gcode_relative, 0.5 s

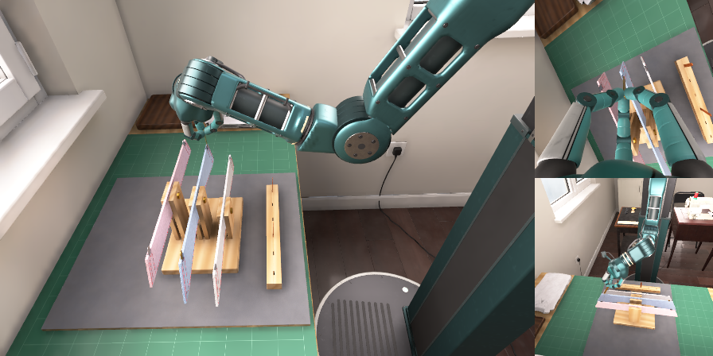R 559 -145 235, 12 -40 -91, -61 69 -38, 0, tips 0 -8 152, 8 5 152, -7 4 152. Base. Camera 327 457 649, 10 -73 -68, -99 -11 -4

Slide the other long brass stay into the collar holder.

G91 G1 X5.7 Y-0.5 Z-2.6 A0.0 B0.2 C0.0 S0.0
